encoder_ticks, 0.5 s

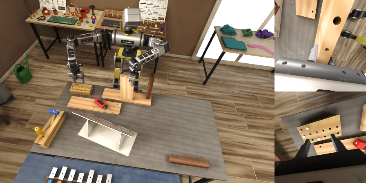R joints 90 60 -91 86 90 -89 26, 484 -362 884, 0 0 -100, -1 100 0, 66. L joints 118 21 -114 77 118 -83 138, 513 107 995, 2 0 -100, -100 2 -2, 18. Torso joints 346. Base. Camera 1331 177 1921, -63 -2 -78, -12 99 8
3074,2733,1009,3030,3073,1040,2341,66,3389,2285,746,2922,3386,1102,3618,18,346,0,0,2048

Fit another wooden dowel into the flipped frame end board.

3071,2733,1009,3029,3072,1042,2340,17,3390,2290,749,2924,3388,1102,3622,50,346,0,0,2048
